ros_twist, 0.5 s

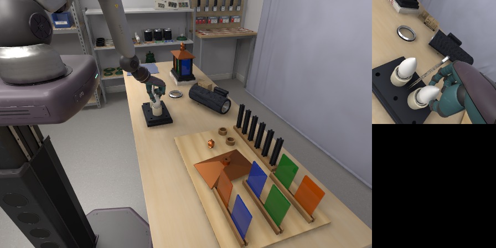R 296 410 120, 1 3 -100, 81 59 3, 11, tips 6 30 124, 22 66 125, 7 45 70, -10 42 61, -22 41 56. Base. Camera 367 -487 578, 7 82 -56, 100 -8 1

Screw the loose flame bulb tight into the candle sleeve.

twist: {linear: {x: 0.000, y: 0.000, z: 0.000}, angular: {x: 0.00, y: 0.00, z: 0.00}}
gripper: {position: 0.022}
thumb: {thumb_x: -0.002, thumb_y: -0.030, thumb_z: 0.003}
index: {index_x: -0.007, index_y: 0.029, index_z: 0.004}
middle: {middle_x: 0.000, middle_y: 0.000, middle_z: 0.000}
ring: {ring_x: 0.000, ring_y: 0.000, ring_z: 0.000}
little: {little_x: 0.000, little_y: 0.000, little_z: 0.000}
cmd_vel: {linear: {x: 0.000, y: 0.000}, angular: {z: 0.000}}
